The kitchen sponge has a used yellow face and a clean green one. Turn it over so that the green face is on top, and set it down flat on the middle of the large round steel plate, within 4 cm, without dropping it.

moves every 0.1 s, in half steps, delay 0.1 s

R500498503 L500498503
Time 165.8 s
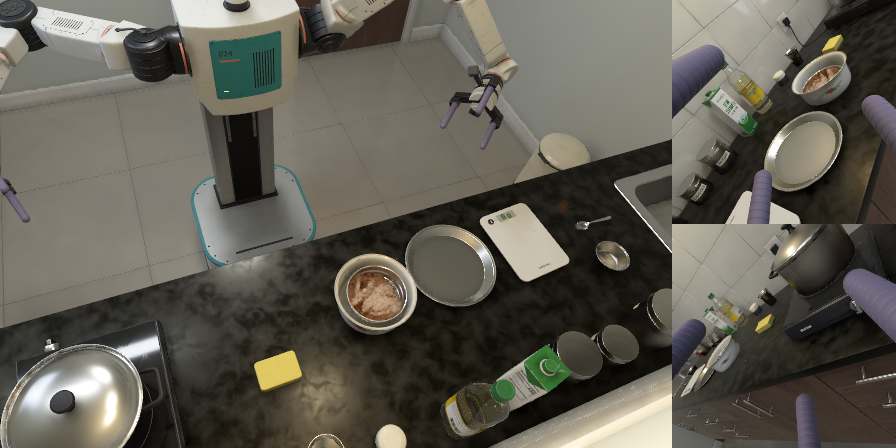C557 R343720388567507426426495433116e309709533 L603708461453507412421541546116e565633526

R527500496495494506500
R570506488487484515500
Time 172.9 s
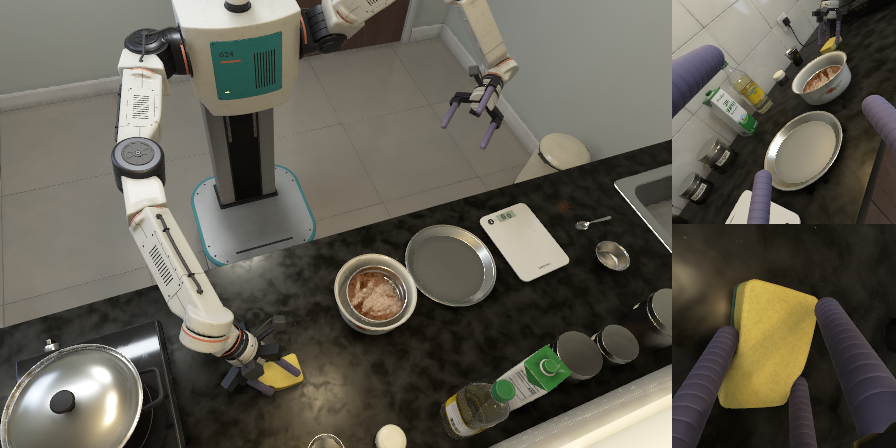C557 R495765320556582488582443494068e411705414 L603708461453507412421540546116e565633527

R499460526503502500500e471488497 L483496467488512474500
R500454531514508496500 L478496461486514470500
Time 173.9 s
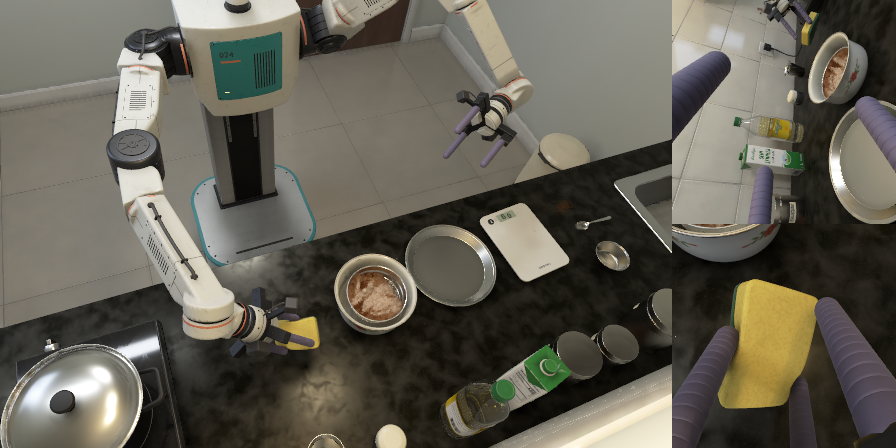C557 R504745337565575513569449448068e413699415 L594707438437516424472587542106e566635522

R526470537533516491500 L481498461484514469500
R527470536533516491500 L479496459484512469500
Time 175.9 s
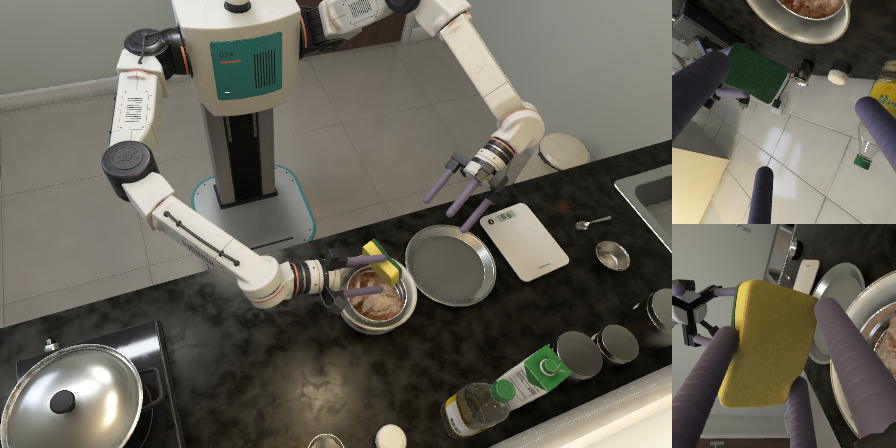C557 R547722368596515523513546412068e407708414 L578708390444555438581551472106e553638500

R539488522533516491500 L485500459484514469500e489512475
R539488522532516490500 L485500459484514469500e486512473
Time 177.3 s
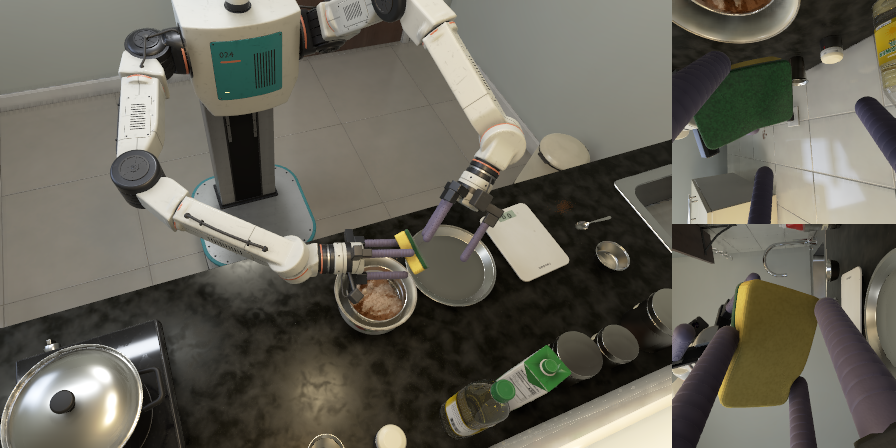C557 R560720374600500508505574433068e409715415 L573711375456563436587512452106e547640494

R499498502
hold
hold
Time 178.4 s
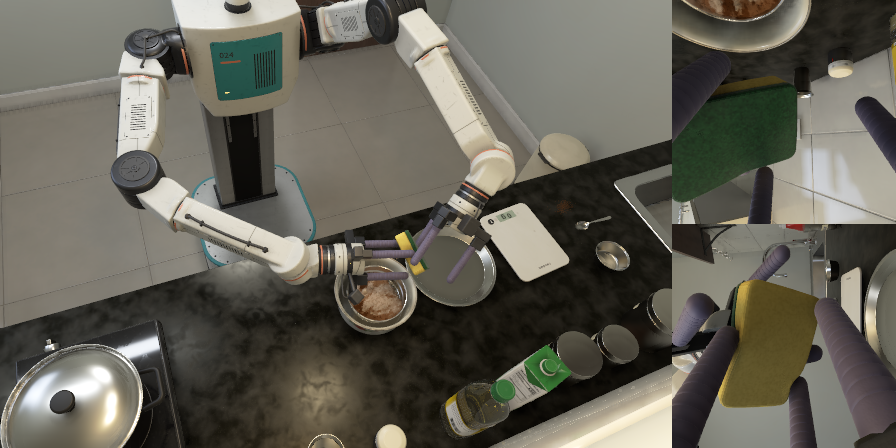C557 R561720374600500508505574433068e409715415 L567720367454565440586517452106e545647485

L497500500
L497498500
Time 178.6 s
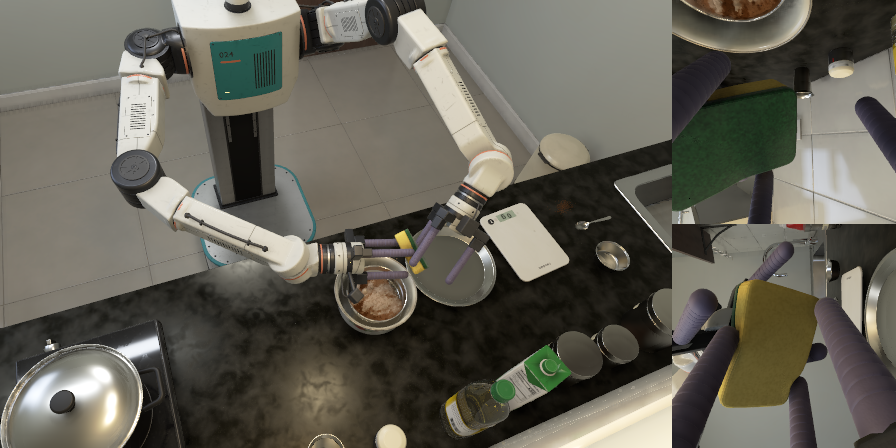C557 R560720374600500508505574433068e409715415 L567720367454565440586517452106e545648485

L496498502500500500460
L497496503500500500460
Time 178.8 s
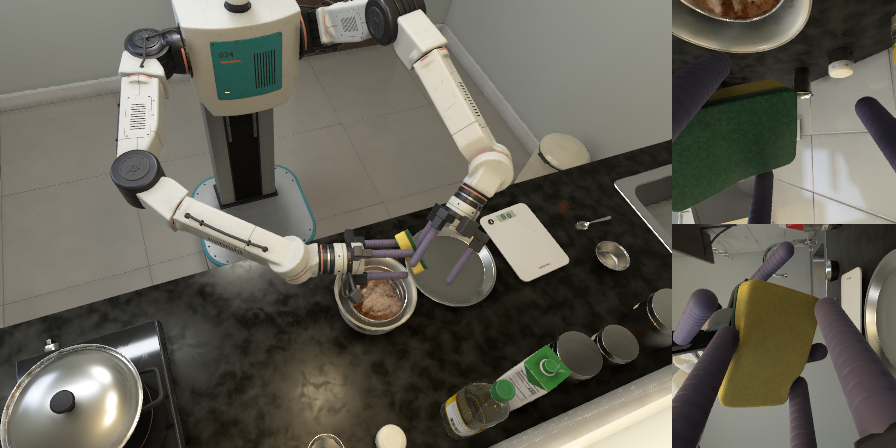C557 R560720373600500508505574433068e409715415 L567720367454565440586517452106e545648485

L497496503500500500460
L499496502500500500460
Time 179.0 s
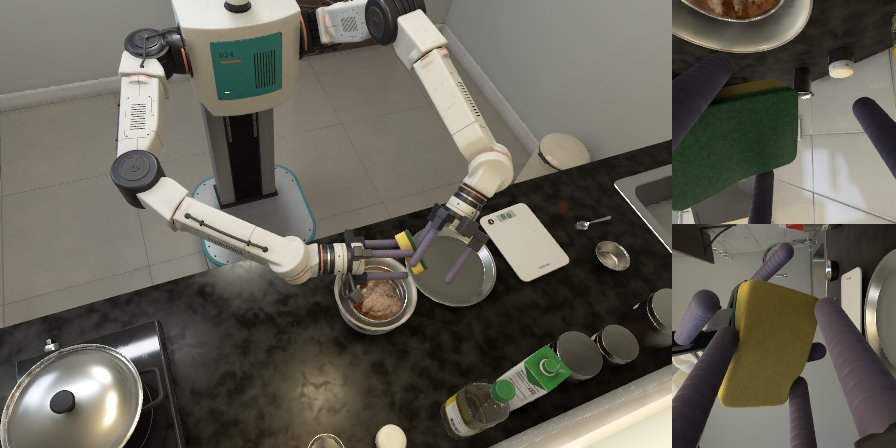C557 R560720373600500508505574433068e409715415 L567720367454565440586517452079e545648485

L499498502500500500482
hold
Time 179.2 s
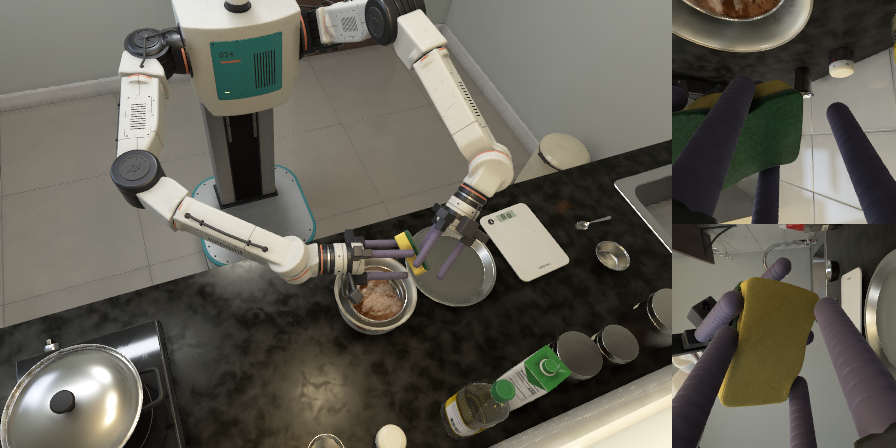C557 R561720373600500508505574433067e410715415 L567720367454565440586517452063e545648485

hold
hold
R496496505500500500540
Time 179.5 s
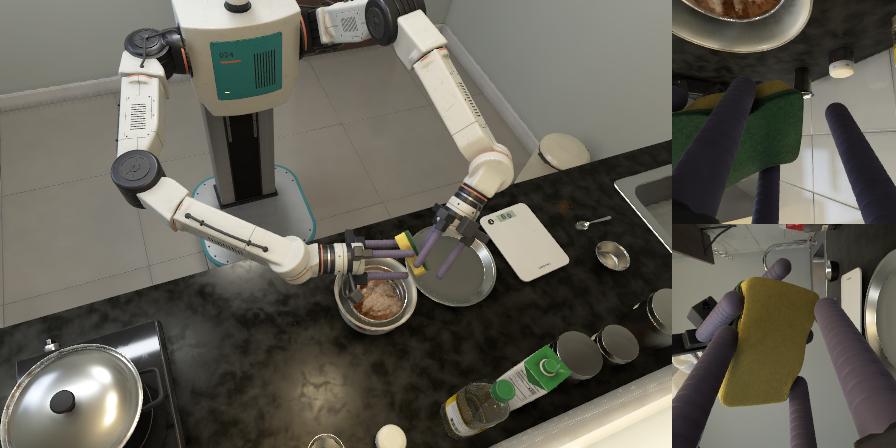C557 R561720373600500508505574433067e410715415 L567720367454565440586517452062e545648485

R497496503500500500540
R496498502497500500540
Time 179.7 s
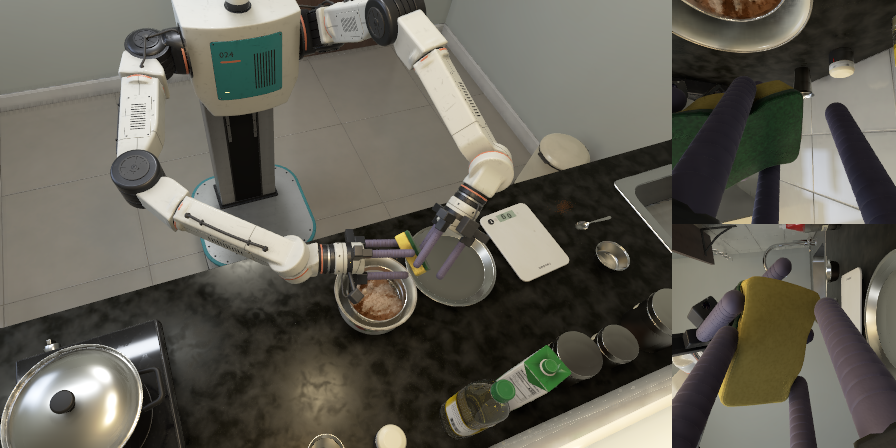C557 R561720373600500507505574433067e409715415 L567720367454565440586517452062e545648485

R497498503498500499540
R497498503500500500540
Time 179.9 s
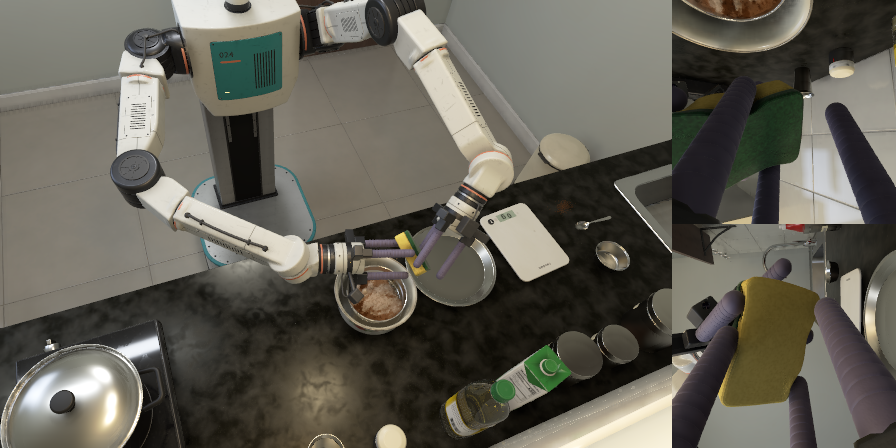C557 R561720373600500507505574433067e409715415 L567720367454565440586517452062e545648485

R497498503500500500540
R496496502500498500540
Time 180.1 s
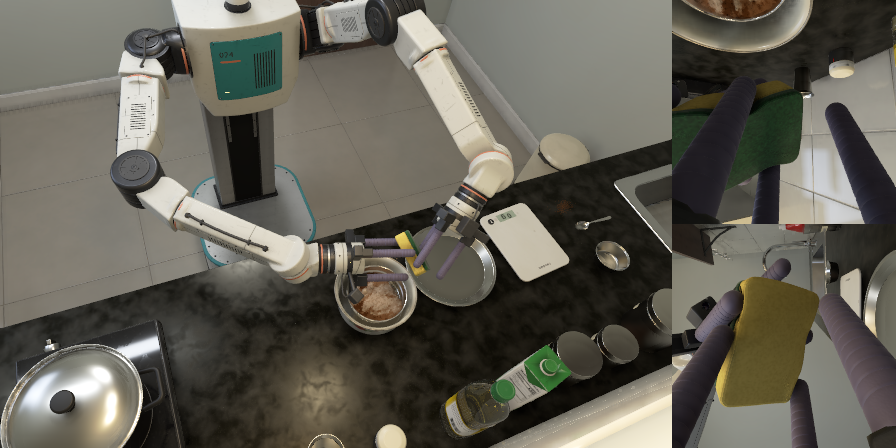C557 R561720374600500507505574433101e409715415 L567720367454565440586517452062e545648485

R496498502500500500516
hold
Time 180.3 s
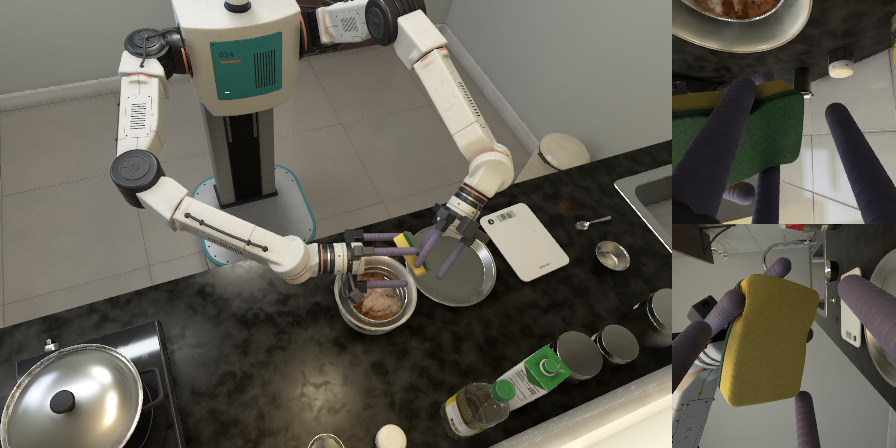C557 R560720373600500507505574433115e409715415 L567720367454565440586517452062e545648485

hold
R486502501 L505492507
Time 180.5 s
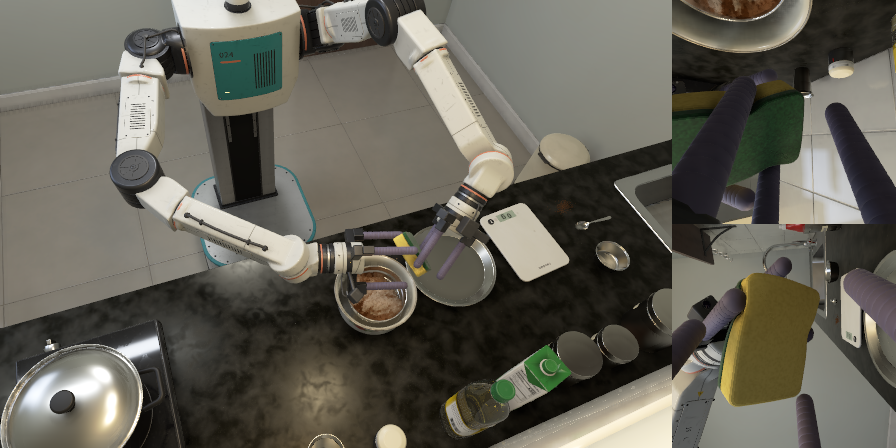C557 R560720373600500507505574433116e409715415 L567720367454565440586517452062e545648485

R469510500 L521482512
R451516496 L536486520501504490500
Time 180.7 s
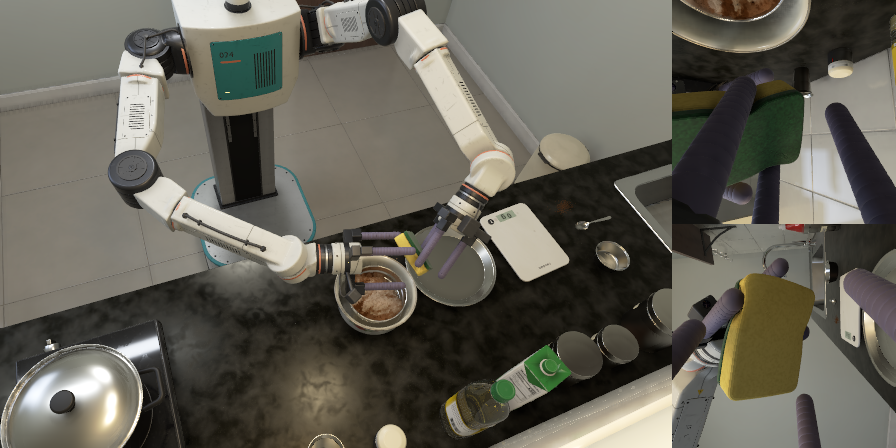C557 R557721373600500507504574433116e406716414 L569719368454565440586517452062e546648485

R444518489 L544506526504510477500
R441516487 L544524529504514470500e490516481
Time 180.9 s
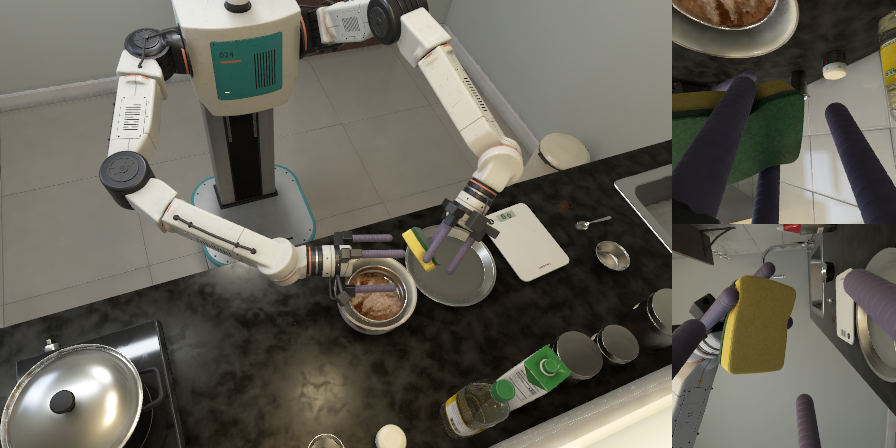C557 R553723372600500507504574432116e403717414 L573719370456568441586512450062e546648486

R438510487 L544536529503516466500e478520474
R435502490 L541540529503516466500e478520474
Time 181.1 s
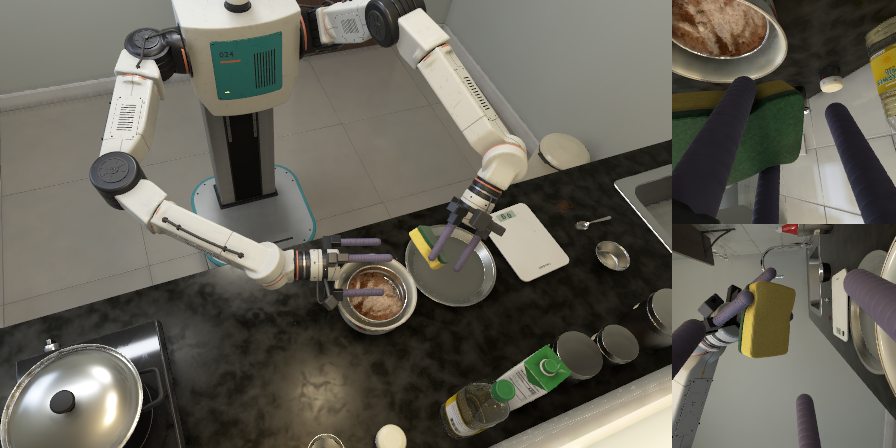C557 R545725370600500507504574433116e395718414 L580723373463575445583500444062e544649483

R435494493 L539542528505516465500e476520472
R452492499 L539542528505516465500e478520474
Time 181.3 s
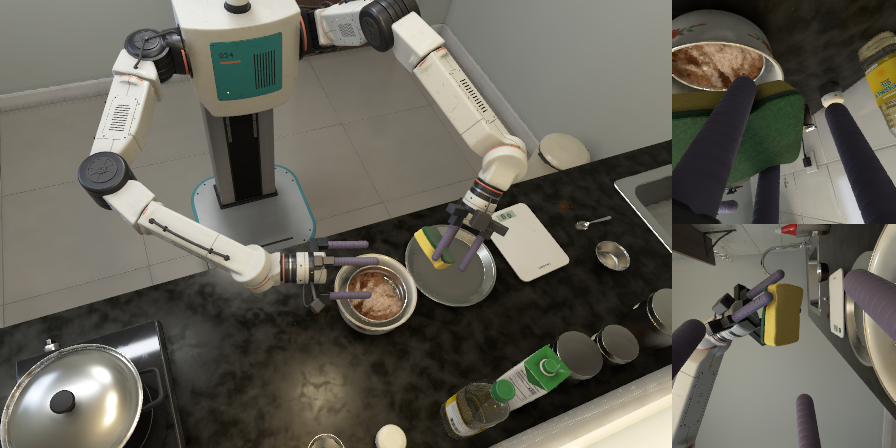C557 R537725369600500507504574433116e389718415 L584728376470580449578490439062e541650481

R477496502 L541542526504516464500e484518479
R497498503500498500500 L544544526504516464500
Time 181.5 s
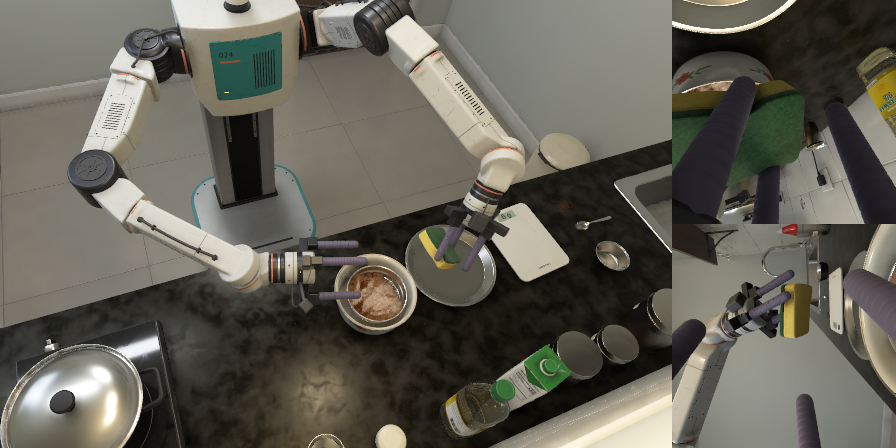C557 R534725369600500507505574433116e386718415 L589733379478585452572481434062e539650480

L542546527504516467500
L541546526504516467500e477520478
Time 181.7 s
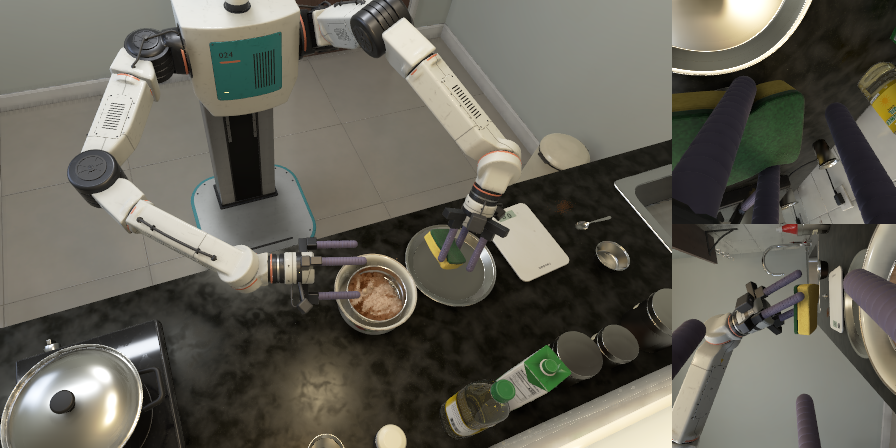C557 R535725369600500507505574433116e387718415 L594739382486588454565473429062e537651479

L538544526504516464500e471522473
L533544523504516464500e477518481
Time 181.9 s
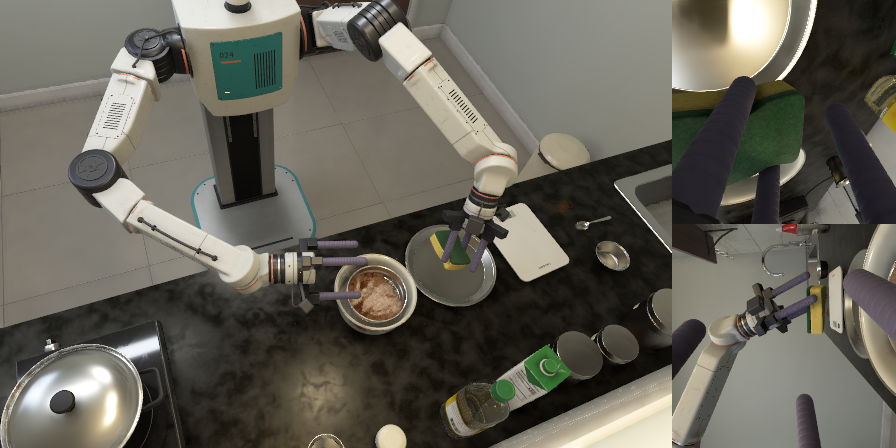C557 R535725369600500507505574433116e387718415 L598744384495590456556467424062e534652477

L533546520504516464500e484516484
L527550517504514467500e486518483
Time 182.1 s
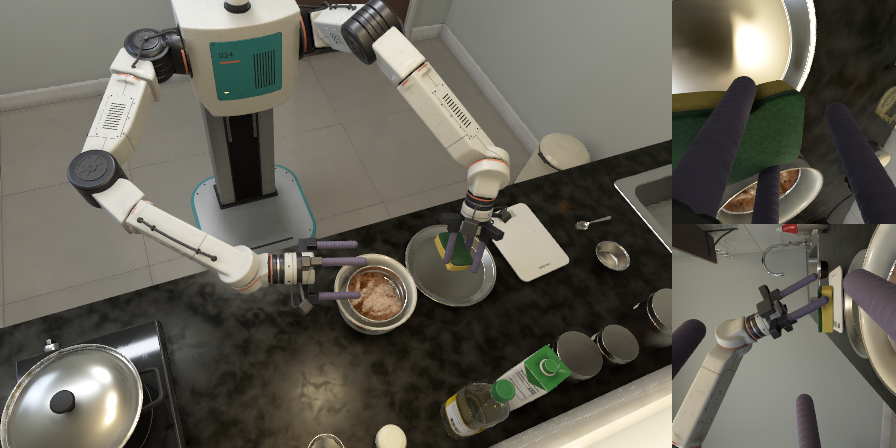C557 R535724369600500507505574433116e387718415 L602749386504591458546461420062e532653475

L520550514503512469500
L514536509502510476500
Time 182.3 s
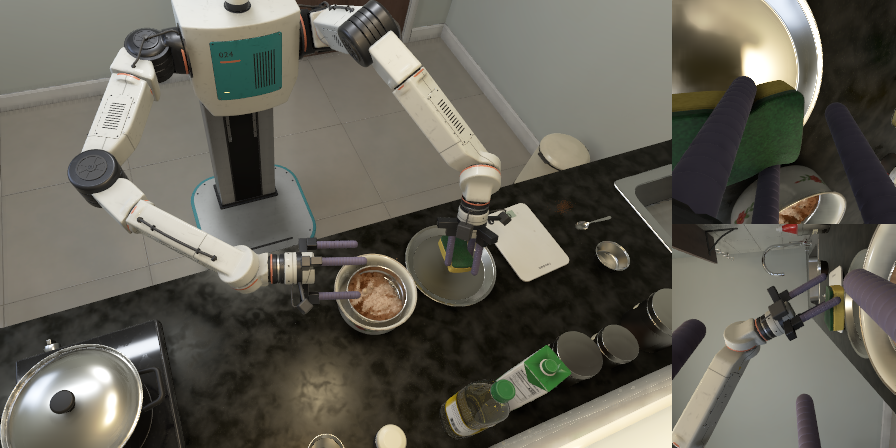C557 R535725369600500507505574433116e387718415 L604755388513590459537457418062e530654474

hold
hold
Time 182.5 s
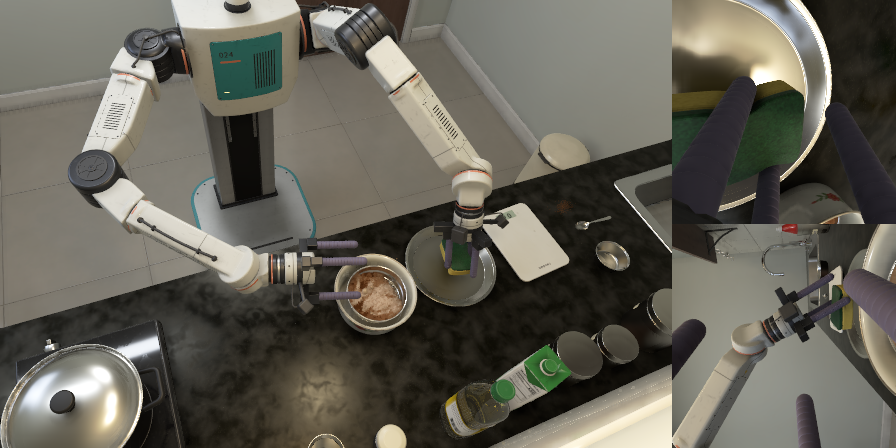C557 R535725369600500508505574433116e387718415 L605757388516590459533456417062e529655474

hold
hold
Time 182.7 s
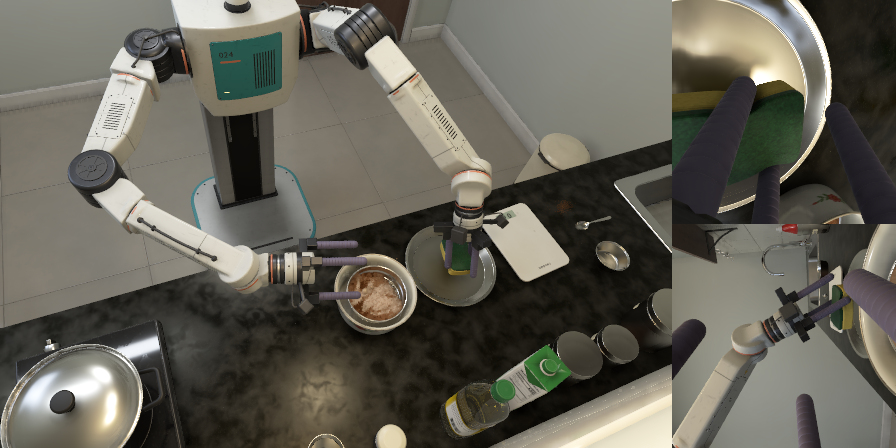C557 R535725369600500507505574433116e387718415 L605757388516590459533456417062e529655474

hold
hold
L497498503
R500498503
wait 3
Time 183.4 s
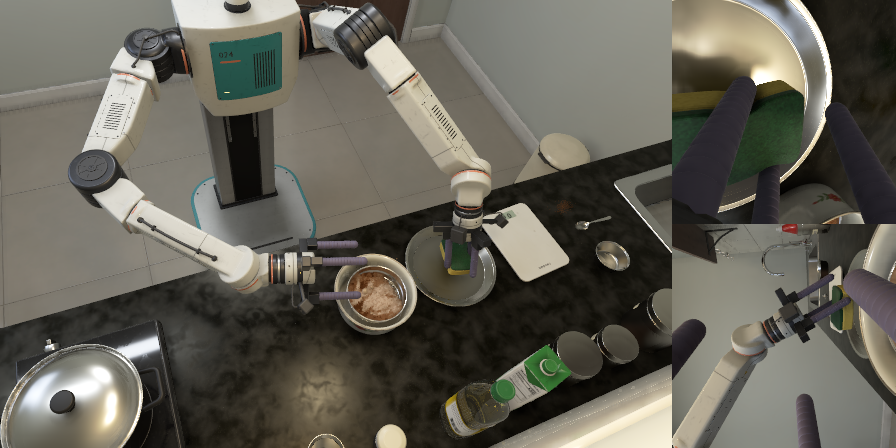C557 R535725369600500507505574433116e387718415 L605757388516590459533456417062e529655474

L500526503
L500552503501500498500
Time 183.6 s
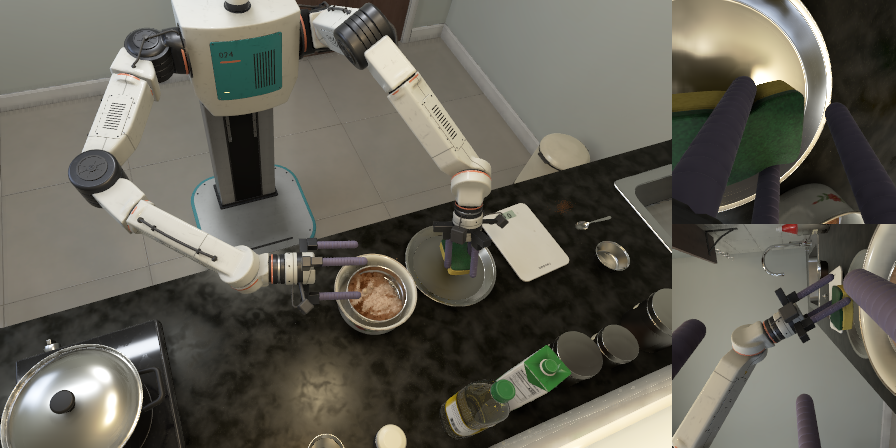C557 R535725369600500507505574433116e387718415 L605759388516590459533456417062e530656473

L500550503
L500528500500500500500
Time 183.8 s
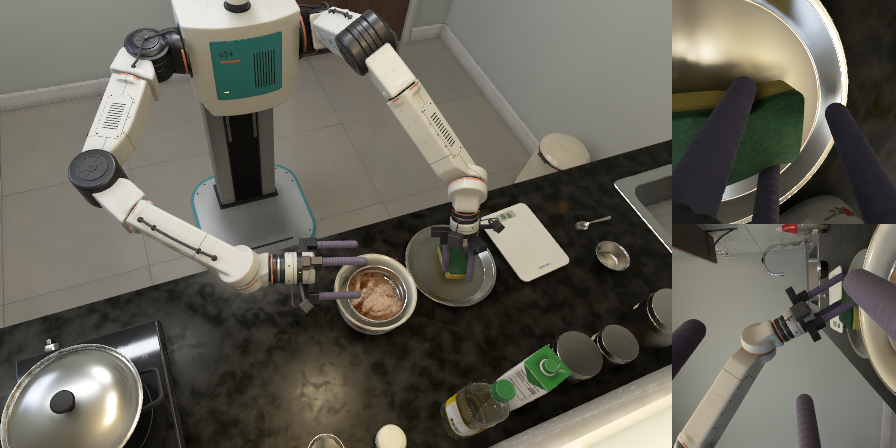C557 R535725369600500507505574433116e387718415 L605766388517590460533456416062e530659471

L499512502
hold
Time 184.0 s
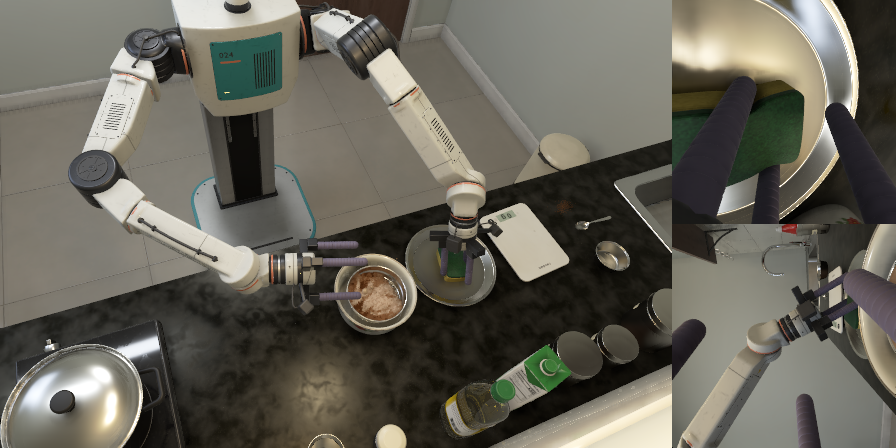C557 R535725369600500508505574433116e387718415 L605767388516590459533456416062e531660471

hold
hold
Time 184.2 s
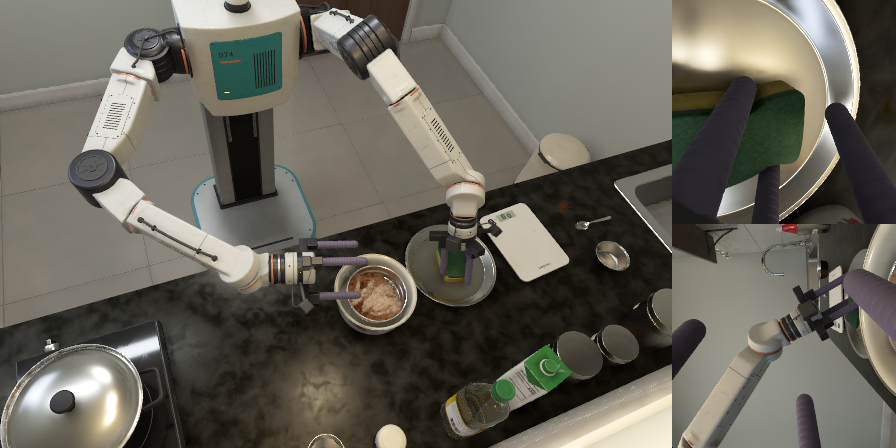C557 R535725369600500507505574433116e387718415 L605767388516590459533456416062e531660471

L500498503500500500537
hold
hold
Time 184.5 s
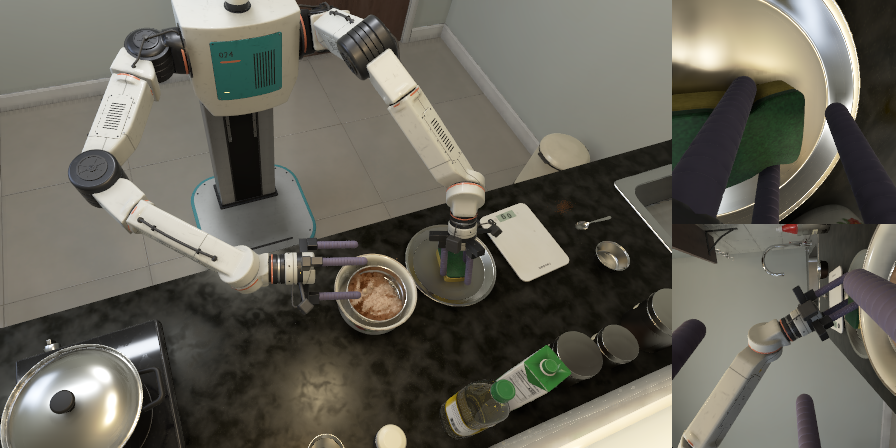C557 R535725369600500507505574433116e387718415 L605767388516590460533456416062e531660471

hold
hold
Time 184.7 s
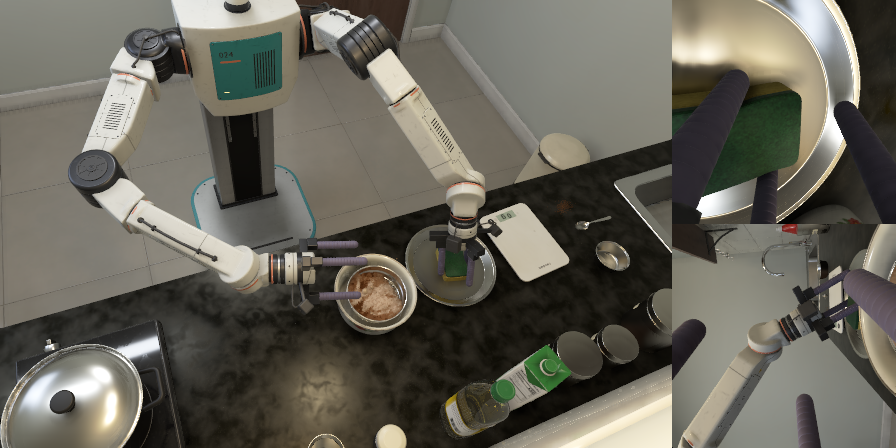C557 R535725369600500507505574433116e387718415 L605767388516590460533456416098e531660471

hold
L499494502
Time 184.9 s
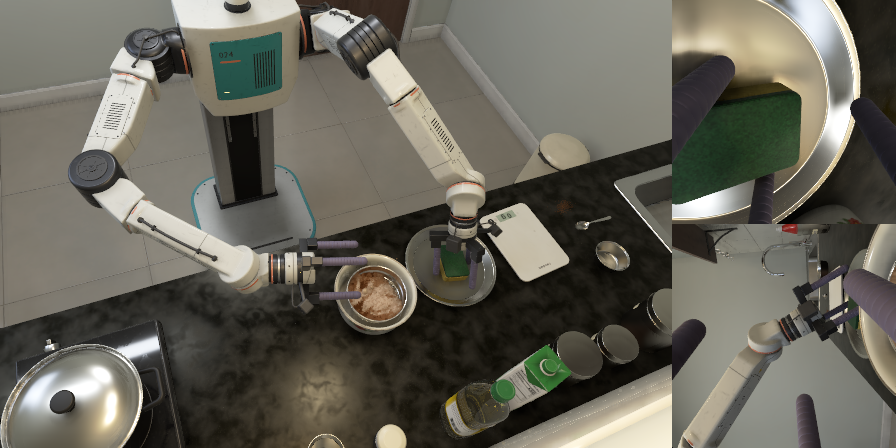C557 R535725369600500507505574433116e387718415 L605767388516590460533456416099e531660471

L498480506
L495462512500500500517e497484510
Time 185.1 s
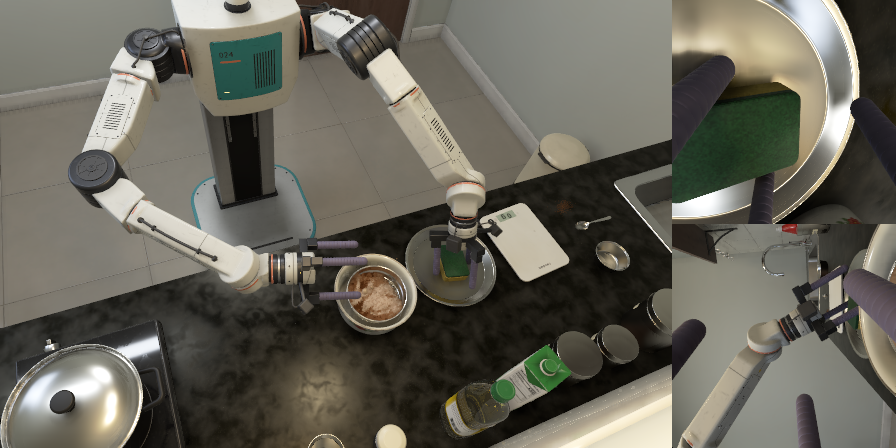C557 R535725369600500507505574433116e387718415 L605766388516590459533456416099e530659471

L489432525
L486406535
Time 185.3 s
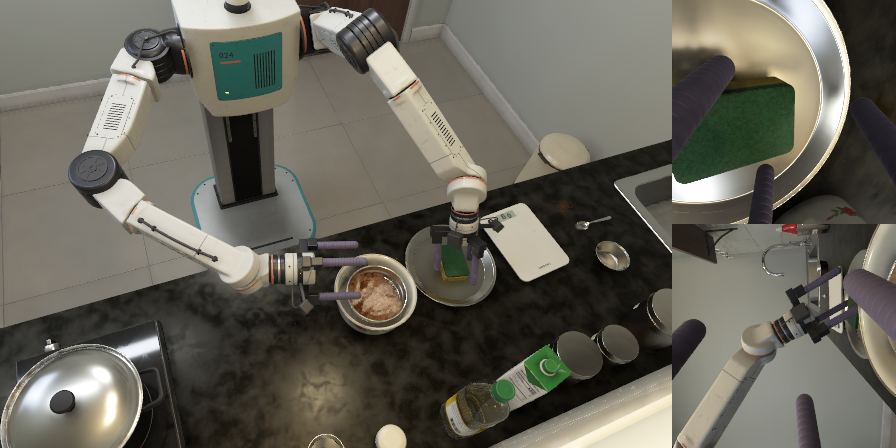C557 R535725369600500508505574433116e387718415 L604759390516590459533456416114e529654474

L484394541
L483400543
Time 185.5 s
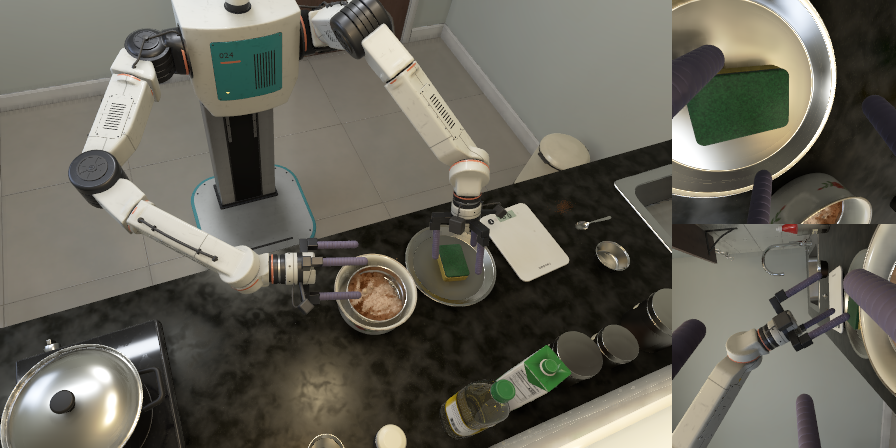C557 R535724369600500508505574433116e387718415 L603747395517590459533456417116e524647479

L485418537e476460529
L488440529
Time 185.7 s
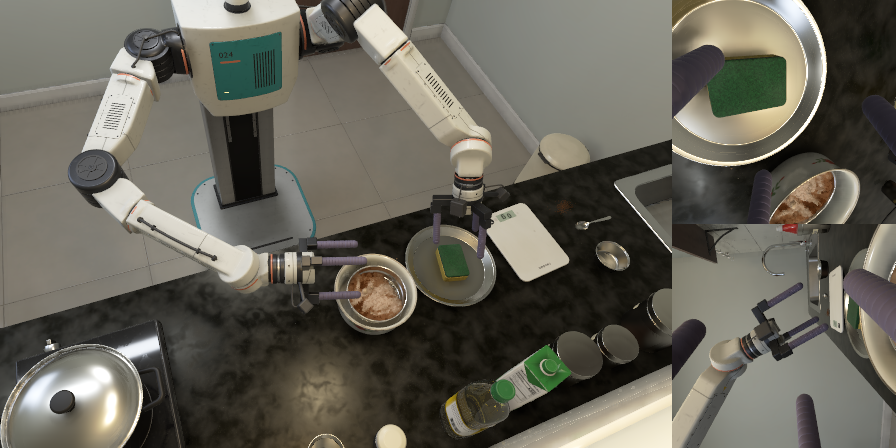C557 R535724369600500508505574433116e387718415 L601740398517590459533456417116e522644481

L496468517
L498490506
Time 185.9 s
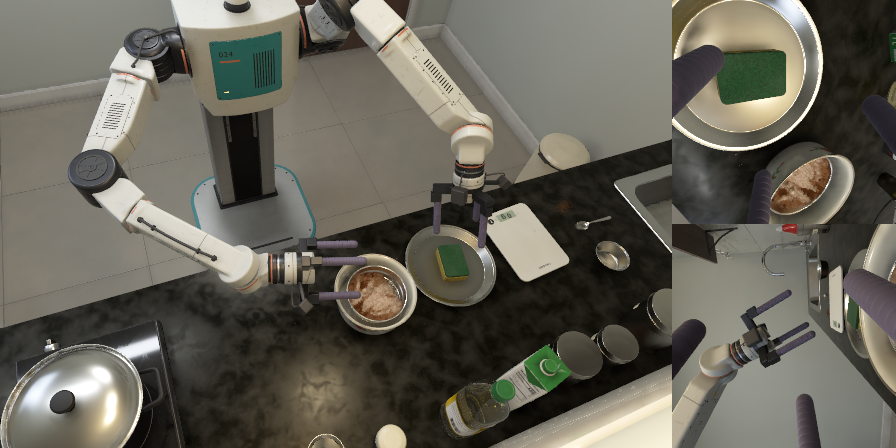C557 R535725369600500508505574433116e387718415 L600734401517590459533456417116e519639485

hold
R499498502
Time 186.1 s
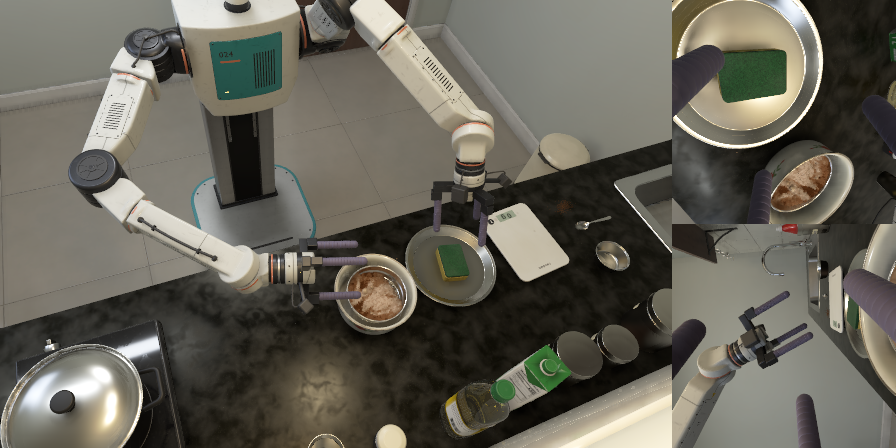C557 R535725369600500507505574433116e387718415 L600734401516590460533456416116e519639485

hold
hold
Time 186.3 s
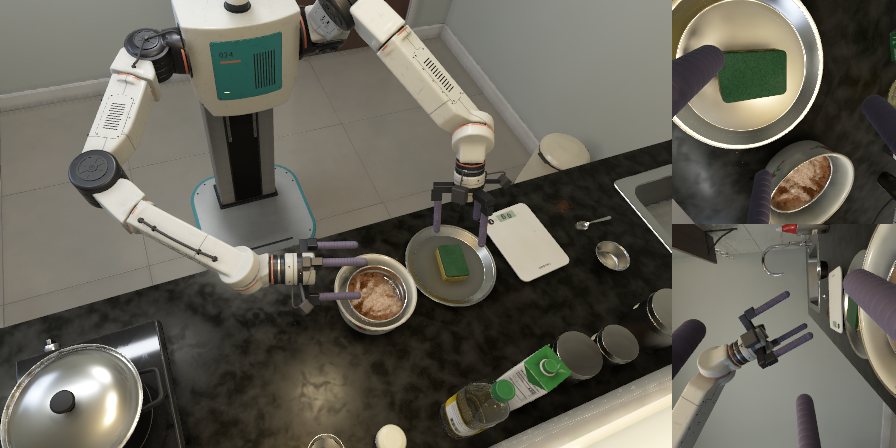C557 R535725369600500508505574433116e387718415 L600734401516590460533456416116e519639485

hold
hold
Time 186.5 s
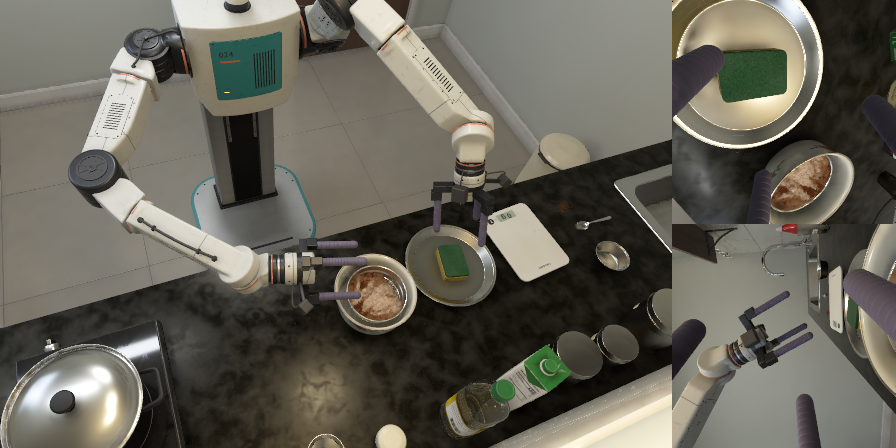C557 R535725369600500508505574433116e387718415 L600734401516590460533456416116e519639485

hold
hold
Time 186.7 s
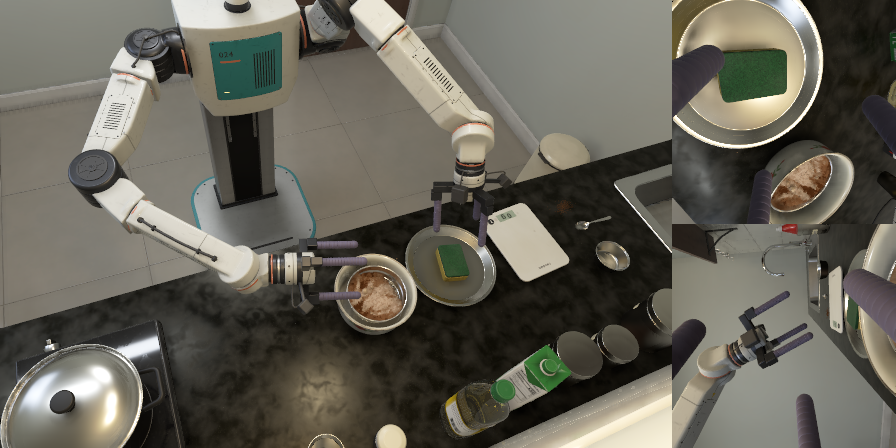C557 R535725369600500507505574433116e387718415 L600734401516590460533456416116e519639485

hold
hold
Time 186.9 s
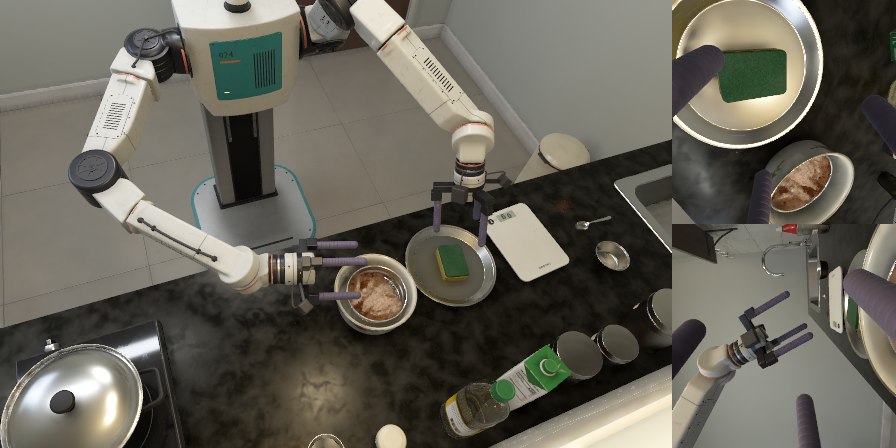C557 R535725369600500507505574433116e387718415 L600734401516590460533456416116e519639485

hold
hold
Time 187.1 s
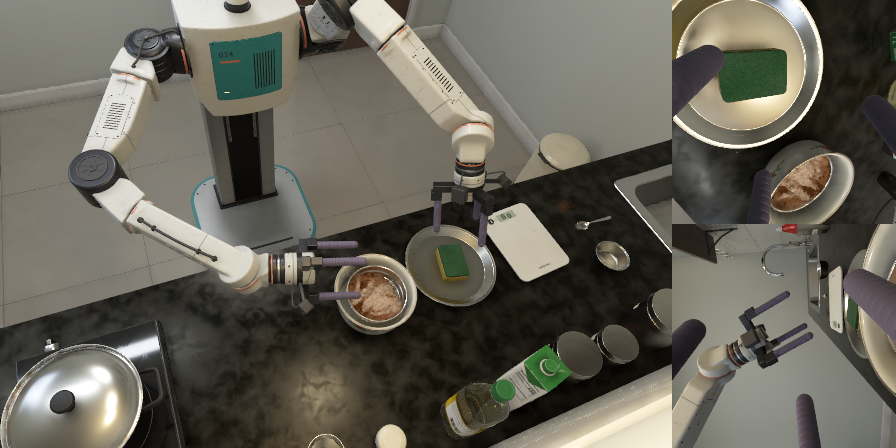C557 R535725369600500507505574433116e387718415 L600734401516590460533456416116e519639485

done
